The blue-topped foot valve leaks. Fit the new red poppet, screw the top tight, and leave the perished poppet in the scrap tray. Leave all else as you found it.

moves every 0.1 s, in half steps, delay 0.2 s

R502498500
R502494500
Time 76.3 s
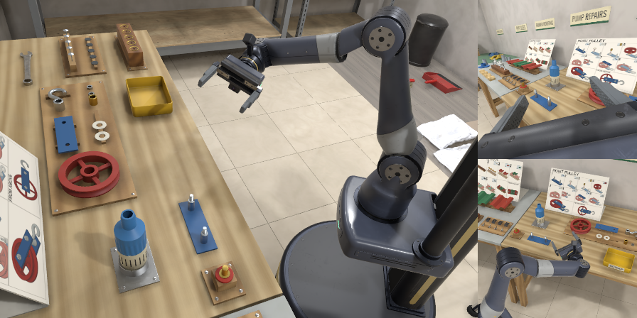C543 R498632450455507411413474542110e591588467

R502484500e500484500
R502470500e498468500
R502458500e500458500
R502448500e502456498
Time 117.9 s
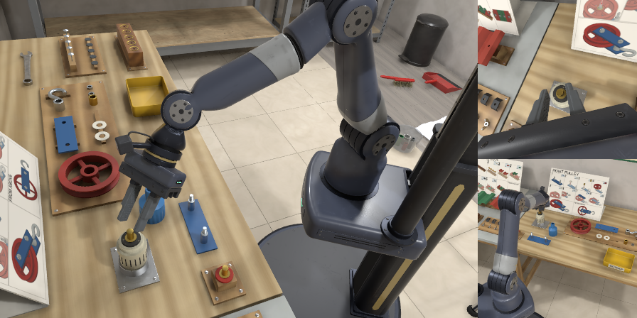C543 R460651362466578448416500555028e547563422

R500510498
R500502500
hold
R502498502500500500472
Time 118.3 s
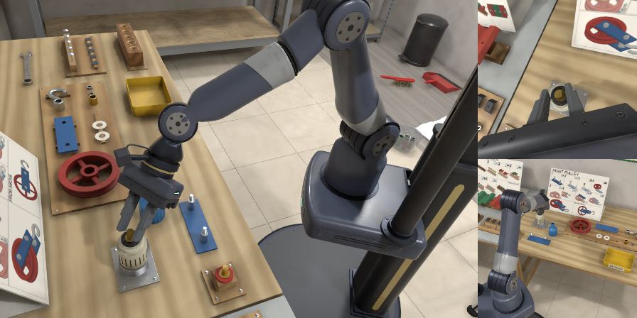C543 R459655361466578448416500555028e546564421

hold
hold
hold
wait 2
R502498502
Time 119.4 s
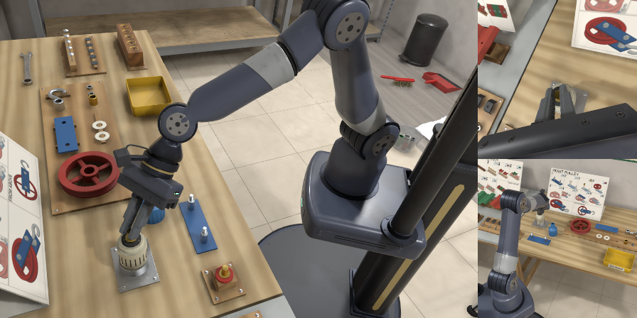C543 R459655361466578448416500555011e546564421

R502450502
R502456502
R502470500
hold
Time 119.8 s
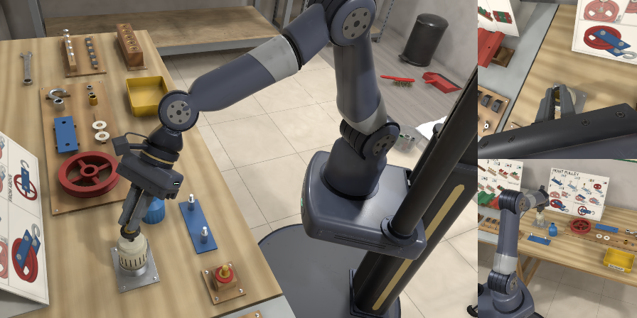C543 R459645361466578448416500555011e549562422

hold
hold
R499494524500506502500
R494486548500510502500
R491480574500514500500
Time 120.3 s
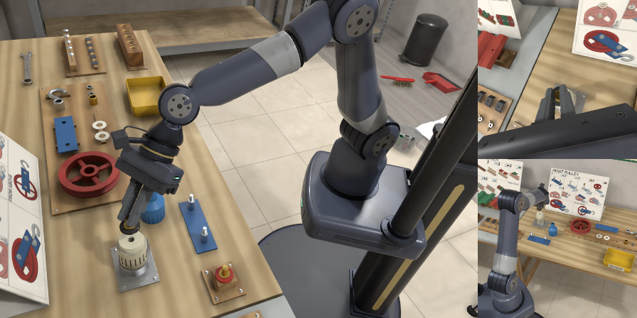C543 R459645363465578448417500556011e550561423

R490480590500516500500
R489482602500518502500
R487486610500520502500
R487490614500522500500
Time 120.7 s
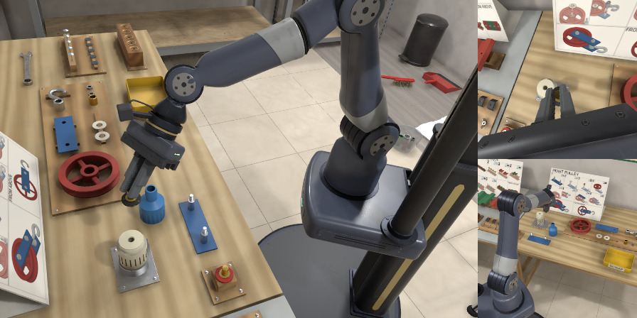C543 R456640384457577453426500567011e554558430

R487496612500522500500
R487498612500522500500
R487498610500520500500
R487498612500520500500
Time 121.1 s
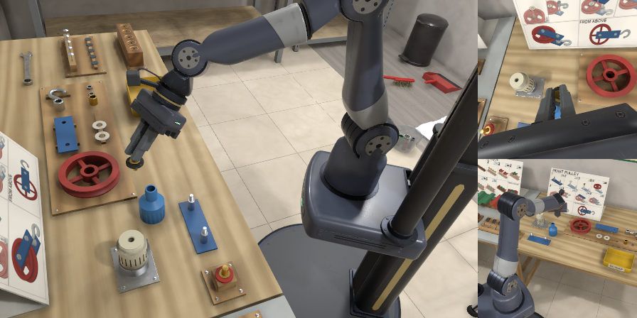C543 R454640405451577459436500577011e557556437

R487500610500522502500
R487500610500522502500
R487498610502520500500
R487498610502520500500
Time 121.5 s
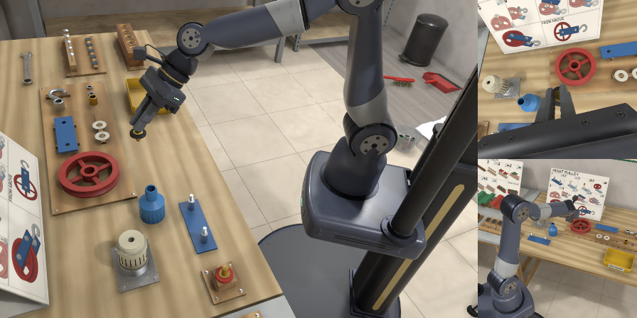C543 R450640432444576468450500587011e558555443

R487498612500522502500
R487498612500522502500
R487500610500522500500
R487500610500522500500
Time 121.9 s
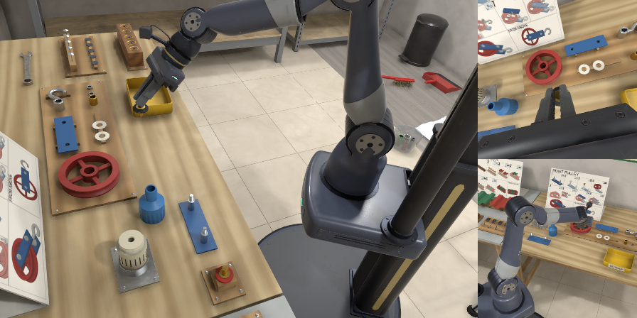C543 R448640454440576476463500593011e557556449

R489498612502522502500
R489498610502520502500
R487502612500520500500
R488516608500520500500
